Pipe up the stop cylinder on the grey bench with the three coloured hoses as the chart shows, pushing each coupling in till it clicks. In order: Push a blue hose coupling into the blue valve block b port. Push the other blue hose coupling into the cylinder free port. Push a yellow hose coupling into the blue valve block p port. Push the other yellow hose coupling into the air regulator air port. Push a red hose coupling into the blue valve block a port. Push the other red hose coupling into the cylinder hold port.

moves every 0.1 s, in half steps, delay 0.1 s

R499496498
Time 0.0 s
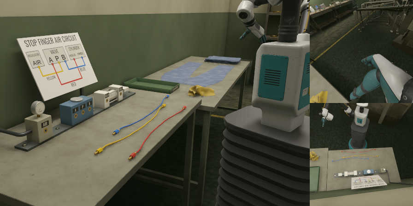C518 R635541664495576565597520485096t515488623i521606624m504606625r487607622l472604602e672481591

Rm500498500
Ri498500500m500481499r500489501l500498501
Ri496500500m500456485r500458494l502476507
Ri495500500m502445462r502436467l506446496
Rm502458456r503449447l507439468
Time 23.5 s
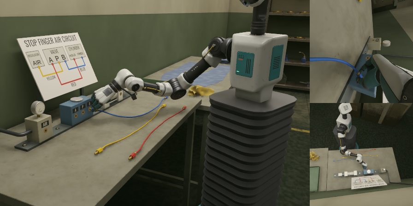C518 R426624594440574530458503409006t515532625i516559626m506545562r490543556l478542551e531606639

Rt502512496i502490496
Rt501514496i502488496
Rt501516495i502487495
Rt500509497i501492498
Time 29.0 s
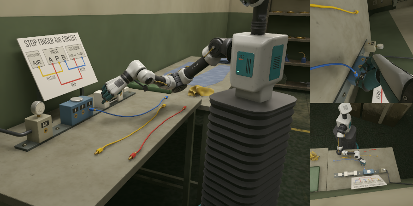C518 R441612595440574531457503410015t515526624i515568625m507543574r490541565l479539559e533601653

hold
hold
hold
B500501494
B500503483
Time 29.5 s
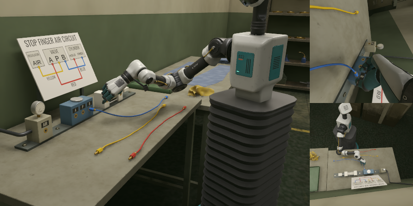C518 R441612595440574531457503410015t515526624i515568625m507543574r490540566l479539559e533600654

B500506469
R504494499 B501509458
B501511447
B501512438
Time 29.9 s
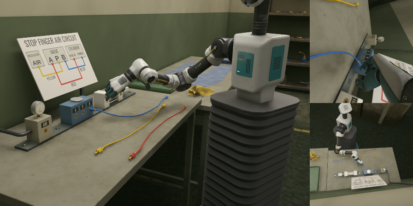C518 R445612610444574536449503414015t515526624i515568625m507543574r490540566l479539559e541600658

B501513429
B501514424
B501515421
B501516419
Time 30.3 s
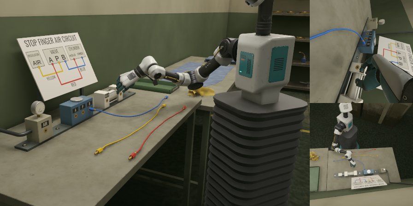C518 R457612641452574547432503427015t515526624i515568625m507543574r490540566l479539559e559600667

B502516422
B502515425
B501513430
B501512436
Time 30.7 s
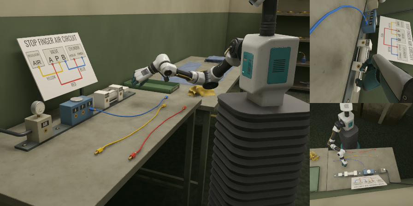C518 R477612669464574557418503444015t515526624i515568625m507543574r490540566l479539559e583600672

B501511445
B500508457
R500496496500500500500 B500506469
B500503482
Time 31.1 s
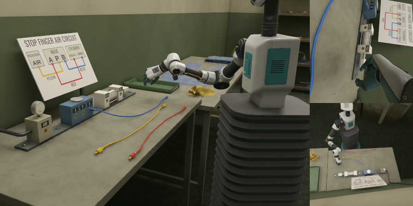C518 R493612685473574561410503456015t515526624i515568625m507543574r490540566l479539559e601600673

hold
hold
hold
hold
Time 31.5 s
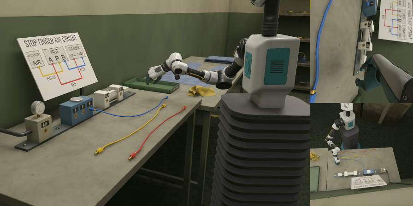C518 R496612688474574562409503458015t515526624i515568625m507543574r490540566l479539559e604600673

hold
hold
hold
R508496502502508499500
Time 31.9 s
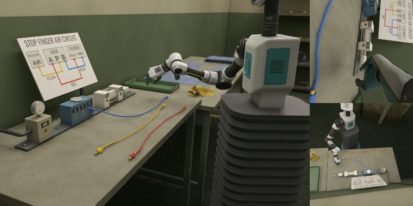C518 R496612687474574562409503458015t515526624i515568625m507543574r490540566l479539559e604600673

R516494504503518501500
R525490506504526502500
R531490509504532500500
R535492511506534499500
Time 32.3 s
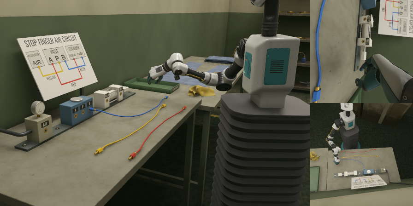C518 R499611689482573566404503471015t515526624i515568625m507543574r490540566l479539559e604602671

R535490511506536499500
R535490511507536500500
R533490512505536501500
R534490514506536499500
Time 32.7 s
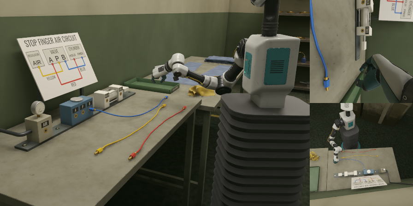C518 R507610692499571571400504495015t515526624i515568625m507543574r490540566l479539559e602607666

R534490514506538499500
R533492512506536499500
R533490512507536500500
R533490512506534499500
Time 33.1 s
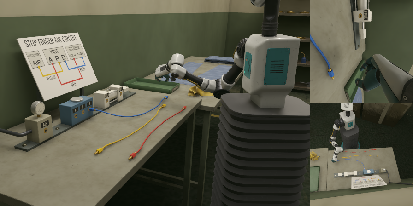C518 R515609695517568571402504520015t515526624i515568625m507543574r490540566l479539559e599610660

R531492512504532500500
R524492509504526500500
R518494506504518500500
R508494502502510499500
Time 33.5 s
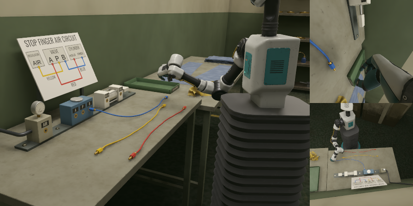C518 R521608698532566568408503540015t515526624i515568625m507543574r490540566l479539559e596612657

R505494501
hold
hold
hold
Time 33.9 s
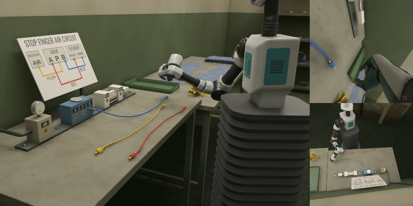C518 R522607698534566567410503543015t515526624i515568625m507543574r490540566l479539559e595612657

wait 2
R498524492501500502500
R495554484
R493584476
R491596473
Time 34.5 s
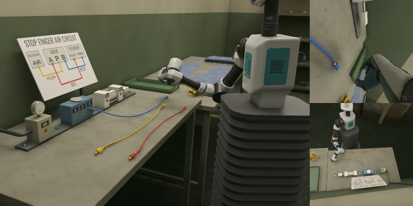C518 R521614697534566567410502543015t515526624i515568625m507543574r490540566l479539559e596614654

R492594475
R496580482501502502500t500504500i500495500
R499554491
R500538496t500504500i500495500
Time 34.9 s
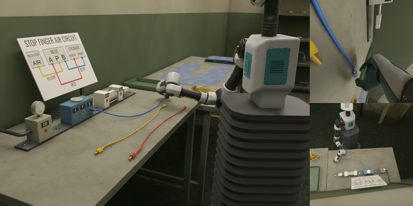C518 R519633692534565567410502544012t515527624i515566626m507543574r490540566l479539559e600620643

R501518497t500504500i500495500
Ri501495500
Rt500504500i501494500
R502504499t500499500i501496499
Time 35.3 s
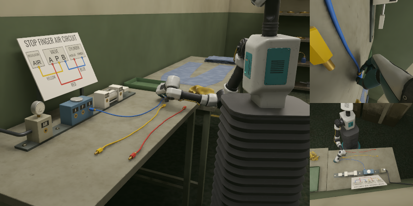C518 R519636692534565568410501544007t515531624i515562626m507544574r490540566l479539559e601621641

Rt501506498i502490497m500500499r500500499
Rt501513496i503484494m500500497r500500497l500500497
Rt502519494i504480492
Rm500500497r500500497
R505490497m500500497r500500497l501501498
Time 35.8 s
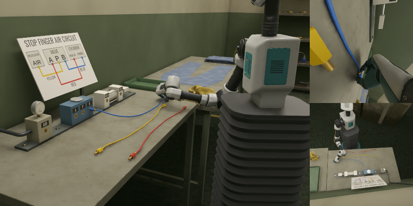C518 R519636693533565568410501544005t515533624i516560626m507544572r490540564l479539557e601621642

R505464497m500500497r500500497l501501498
R496436493499494498500m500500497r500500497l501501498
R483418484499482498500t500515495i501484494m500500497r500500497l500500498
R473430475499472498500t500510497i500489497m500500497l500500498
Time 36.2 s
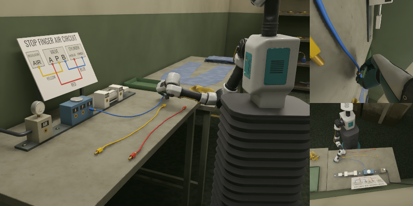C518 R519630692533566568409502542004t516533624i518559625m507544568r490540561l479540555e599621643

R463456471497466499500t500507498i500492498m500500497r500501497l500500498
R460482468497462499500m500500497l500501498
R457490468497458499500m500501498
R459492467497458499500t499510497i501490497m500501498r499501499
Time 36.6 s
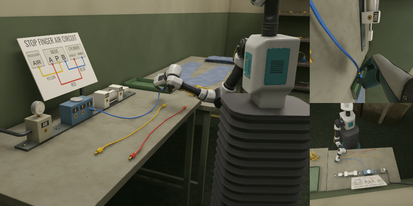C518 R511621687518566573402503521005t516532624i516560626m507544564r491540557l479541552e597620644

R460490468497460499500t500512496i502488496
R460490468497460499500t500514496i502486495r499502499
R458490469498458501500t500515495i503485494
R459490471498458501500t500517494i503483493
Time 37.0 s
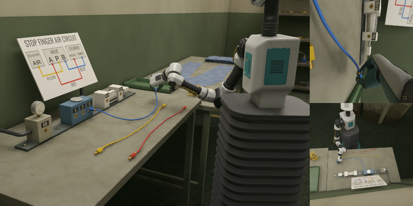C518 R502620681497567574400504492005t516532624i516559626m507545563r490541556l478541551e597619644

R461490470497460499500t500518494
R461490470497460499500
R458492469497458499500
R458492469497458499500
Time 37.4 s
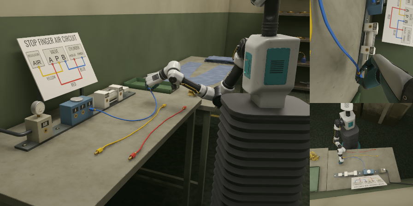C518 R492618675477568569407505464004t516532624i516558625m507545563r490542556l478541551e595618647

R459490471497460499500
R459490471496460500500
R457490472496458500500
R457490472497458499500
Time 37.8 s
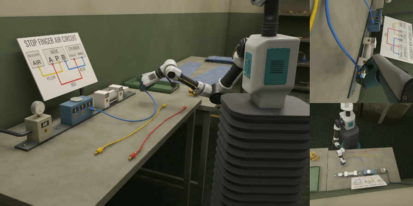C518 R483617669459570559421504439004t516532624i516558625m507545563r490542556l478541551e591614650

R457490472497458499500
R458490474497460499500
R461492475497462499500
R465492477497466499500
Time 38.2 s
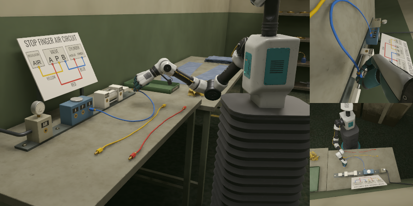C518 R473616663444571544441504419004t516532624i516558625m507545563r490542556l478541551e584610653

R474492481497474499500
R485492488498484501500t499516495i502486496
R495494491500492500500t499510497i501492498
R500496496500496500500t499508498i501493498
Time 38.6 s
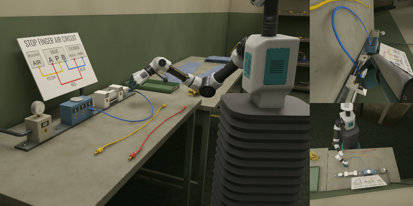C518 R467616659437571531458503409005t516533624i516559625m507545563r490542556l478541551e578606653

R501496497t499507498
hold
hold
hold
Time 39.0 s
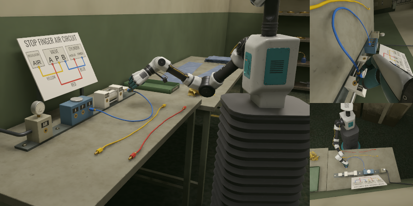C518 R466616659437572530459503409005t516532624i516560626m507545562r490542556l478541551e577606653

hold
R496508505499498498500
R491522512
R485530518498496497500
R485530518498496497500
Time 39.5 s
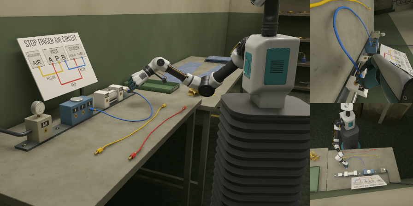C518 R465618660437572529460503408005t516532624i516560626m507545562r490542556l478541551e576605653

R483520515499496498500
R485510509
R487500506
R489496505
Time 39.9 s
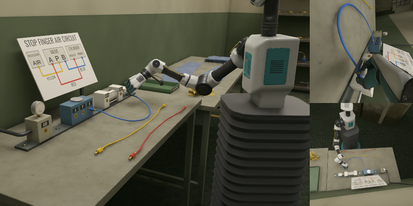C518 R461623664438573527462502407005t516532624i516560626m507545562r490542556l478541551e573603652

R491496505
R493496504502500499500
R494496501
R494496501
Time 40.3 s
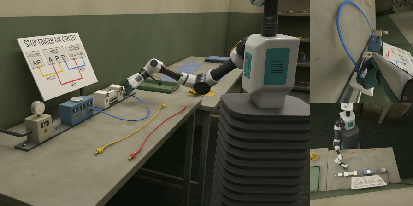C518 R459623665438573527462503407005t516532624i516560626m507545562r490542556l478541551e570601652

R496494500
R498494501
R498496501t500509497i502491497
Rt500511497i502489497
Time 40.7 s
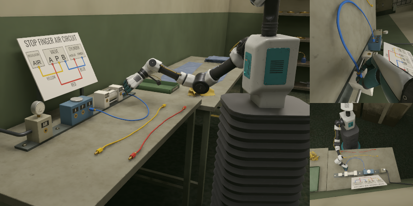C518 R458623665438574527462503407005t516532624i516560626m507545562r490542556l478541551e568600651

Rt500513496i502488496
Rt500514495i502486495
Rt500516495i502484494
Rt500517494i503482493
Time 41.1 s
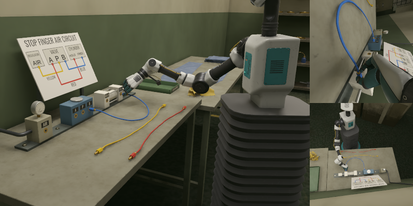C518 R458623666438574527463503407004t516533624i516559626m507545562r490542556l478541551e568600651

R500498500
R497498499
R496498500
R494496501
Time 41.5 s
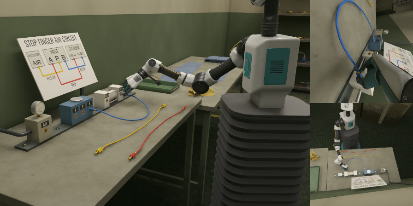C518 R458624666438574527463503407004t516533624i517559626m507545562r490542556l478541551e568600651

R492496502
hold
hold
hold
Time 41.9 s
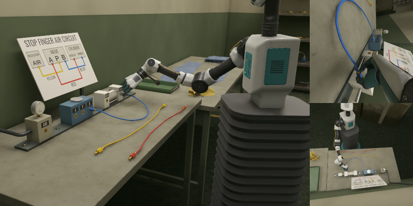C518 R456624666438574527462503407004t517533624i518559626m507545562r490542556l478541551e566599650

hold
hold
Rt501527488i503473487m500500501
Rt503537480i506464479
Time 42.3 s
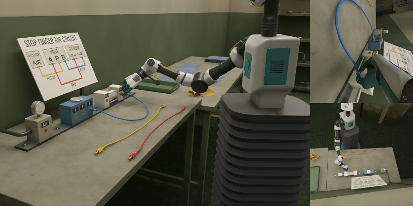C518 R456624666438574527462503407004t517533624i517559625m507545562r490542556l478541551e566599650

R500496500t504538480i506463478
R498496501i507462478
R495496503500498500500m500500499
R494496506500496500500
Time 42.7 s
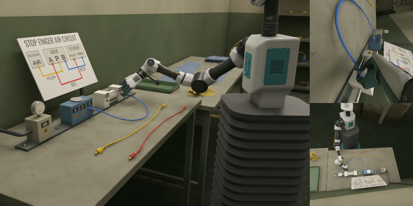C518 R456624666438574527463503407002t517535623i516559625m507545563r490542556l478541551e566599650

R491494508499500498500
R488494507499504498500
R488494507500506500500
R486496508503506505500
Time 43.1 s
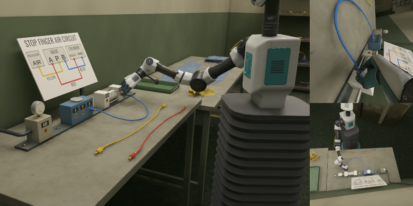C518 R455624666439575526463502407002t518535623i516559625m507545562r490542556l478541551e564597650

R484498512504504507500
R483498515504500507500
R482498516502498503500
R479496515500500500500
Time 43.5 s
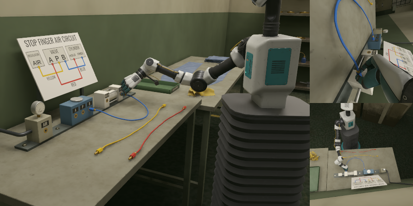C518 R454623667437573527463502407002t520535623i516559625m507545562r490542556l478541551e564597649

hold
hold
hold
R495496503
R503494498
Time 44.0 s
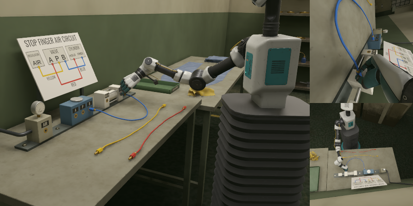C518 R454623667438574526464502407002t520535623i516559625m507545562r490542556l478541551e562596650

R507494496
hold
hold
R503494498t501528488i506470485
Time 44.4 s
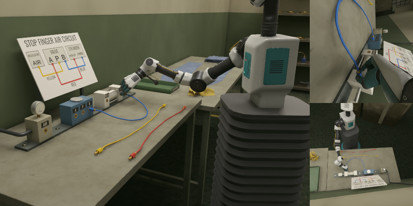C518 R454624667438574527463502407002t519535623i516559625m507545562r490542556l478541551e565598650

R502494499t500510497i502489497
Rt500499500i500501500
Rt500497500i499503500
Rt500496499i499505499
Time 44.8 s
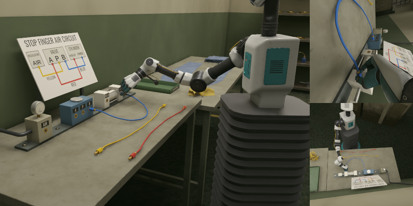C518 R454623667438574527463502407005t519533624i516561626m507545562r490542556l478541551e565598650

Rt498494500i499506499m500499505r500500503l500499502
Rt497495501m500499504r500499504l500498505
Rt497497501i500502500m499499507r500498507l500499504
R504494495t498498501i500501501r500500504
